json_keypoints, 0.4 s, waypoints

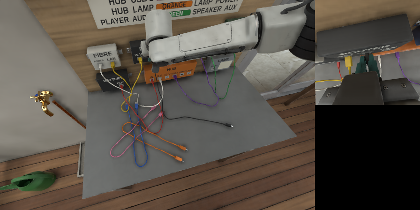R 1001 84 230, 56 0 -83, 0 -100 0, 11. Base. Head -14 57. Camera 510 178 600, 53 -13 -84, -24 -97 0
{"arm": {"points": [933.4, 83.7, 329.0, 1001.0, 99.1, 229.9, 1001.2, 68.6, 229.9]}, "base": [0.0, 0.0, 0.000], "head": [-0.244, 0.995]}

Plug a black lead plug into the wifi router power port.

{"arm": {"points": [933.1, 83.0, 328.2, 1001.0, 106.6, 229.5, 1001.4, 61.0, 229.4]}, "base": [-0.8, 0.1, 0.000]}
